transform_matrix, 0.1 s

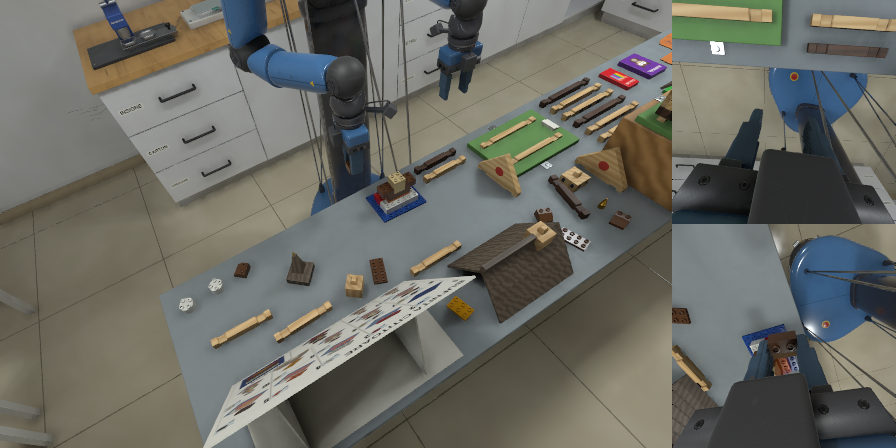R 274 -134 140, 0 0 -100, -100 5 0, 30. L 165 212 151, 0 0 -100, 0 -100 0, 50. Base. Camera 862 -360 750, -58 15 -80, 39 91 -11
right matrix: -0.050 -0.999 0.002 0.274 -0.999 0.050 -0.003 -0.134 0.003 -0.002 -1.000 0.140; gripper: 0.030
left matrix: 1.000 0.002 -0.001 0.165 0.002 -1.000 0.000 0.212 -0.001 0.000 -1.000 0.151; gripper: 0.050
base: 0.000 0.000 0.000

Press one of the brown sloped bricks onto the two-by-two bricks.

right matrix: -0.049 -0.999 0.002 0.274 -0.999 0.049 -0.005 -0.134 0.004 -0.002 -1.000 0.140; gripper: 0.000
left matrix: 1.000 0.002 -0.001 0.165 0.002 -1.000 -0.001 0.213 -0.001 0.001 -1.000 0.151
base: 0.004 0.009 0.052
